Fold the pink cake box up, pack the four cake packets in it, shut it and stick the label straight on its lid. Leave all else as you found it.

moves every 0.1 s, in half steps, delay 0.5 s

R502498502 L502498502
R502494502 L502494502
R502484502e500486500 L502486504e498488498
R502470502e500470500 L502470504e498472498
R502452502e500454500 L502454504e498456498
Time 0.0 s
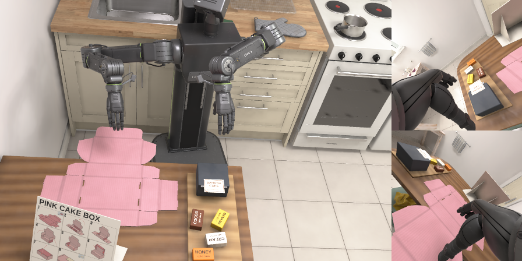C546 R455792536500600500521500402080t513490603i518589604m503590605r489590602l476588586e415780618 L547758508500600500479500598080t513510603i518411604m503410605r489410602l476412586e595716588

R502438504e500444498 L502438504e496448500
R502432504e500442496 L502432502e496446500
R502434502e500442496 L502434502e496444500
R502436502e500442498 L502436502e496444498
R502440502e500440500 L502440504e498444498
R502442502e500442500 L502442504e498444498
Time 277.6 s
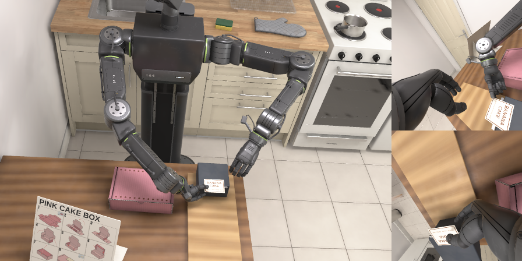C546 R541813472588519544483598491016t513519604i513560605m505536562r492534555l482533550e458759510 L563776471477597494547517587023t512479605i518443605m504442605r489442602l477440592e621726557

Rt500504500i500496500
Rt500503500i500496500
Rt500503500i500496500
R498498504t500504500i500496500
Ri500495500
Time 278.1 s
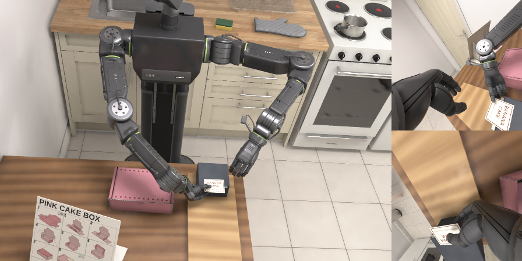C546 R543813473588519544483598491013t513521604i513558605m505536562r492534555l482533550e459758510 L563776471477597494547517587023t512479605i518443605m504442605r489442602l477440592e621726557

Rt500504500i500495500
Rt499504500i500495500
Rt500504500i501495500
Rt500504500i501495500
Rt500504500i501495499
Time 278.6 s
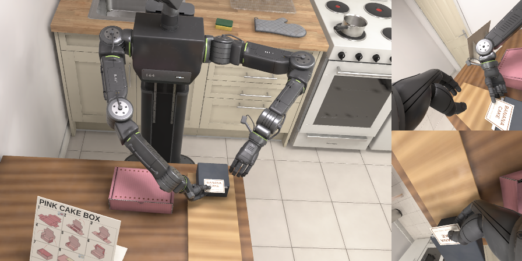C546 R543813473588519544483598491005t513527604i513552605m505536562r492534555l482533550e459758510 L563776471477597494547517587023t512479605i518443605m504442605r489442602l477440592e621726557

Rt500504500i500497499
Rt500502499i500496499
Rt501507497i501491497m500500499r500500499l500500499
Rt501511495i502486494m500500497r500500497l501500498
Rt502513495i503486494
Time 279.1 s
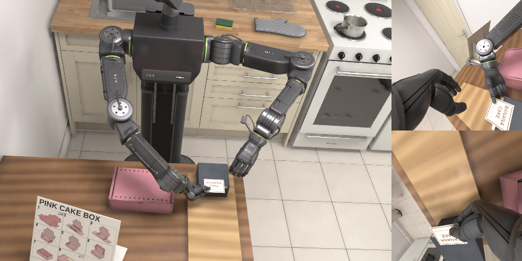C546 R543813473588519544483598491000t513532604i514545606m505536562r492534555l482533550e459758510 L563776471477597494547517587023t512479605i518443605m504442605r489442602l477440592e621726557

Rm500500497l501500498
Rm500500497r500500498l500500498
Rt501513495r500500498l500500498
Rm500500497r500500498l500500498
Rr500500498l500500498
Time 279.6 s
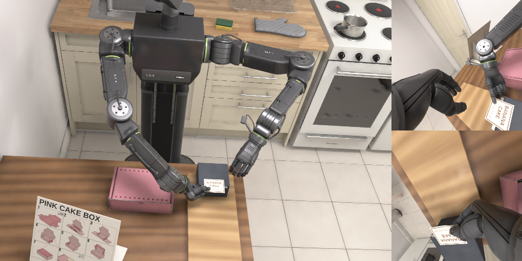C546 R543813473588519544483598491000t513533604i514542605m505536561r492534554l482533549e459758510 L563776471477597494547517587023t512479605i518443605m504442605r489442602l477440592e621726557

hold
Rt502513495m500500498r500500498l500501498
hold
hold
Rm500501499r500501499l500501499
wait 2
R498490504
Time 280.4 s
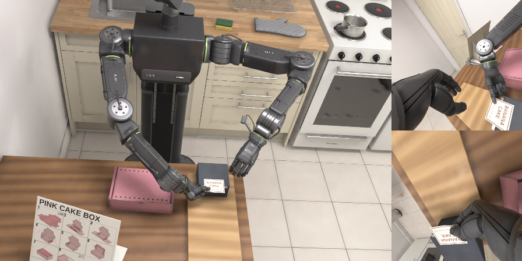C546 R543813473588519544483598491000t512534604i514542605m505537555r492533549l482534544e459758510 L563776471477597494547517587023t512479605i518443605m504442605r489442602l477440592e621726557

R498480508r499501499
R497472512
R497468514
R497466516
R499462520t505510497r500501500
R501454522
R503450522
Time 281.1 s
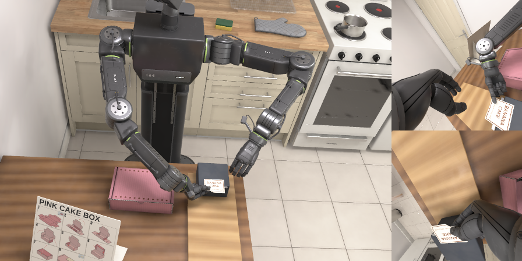C546 R543812473588519544483598491000t512534604i514542605m505537553r492535547l482535543e458758509 L563776471477597494547517587023t512479605i518443605m504442605r489442602l477440592e621726557

R497450520502500500500t506507497i503482493
R481458513504500504500t505507497i502488495m500500499
R446470505507502510500t505506498i502490496e457468489
R408480497509502519500 L492500502500504500500
R380490495511504523500t504508497i501489495 L463508508500520494500
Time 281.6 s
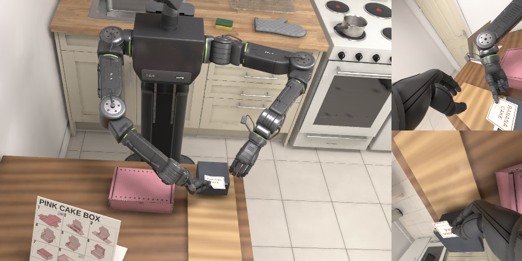C546 R544805476588520543483598490000t511537603i514543605m505537553r491536547l482535543e453754508 L563776471477597494547517587023t512479605i518443605m504442605r489442602l477440592e621726558

R366494492513504525500t504510497i502487495 L429516514503538488500
R364496492514504527500t504511496 L403526518503554482500
R364496490514504527500e430470504 L391528520505560480500e457486413
R364498490514504527500e436466506 L389530520505562480500e449488411
R364498490512504527500e442456507 L389528520505562480500e439488406
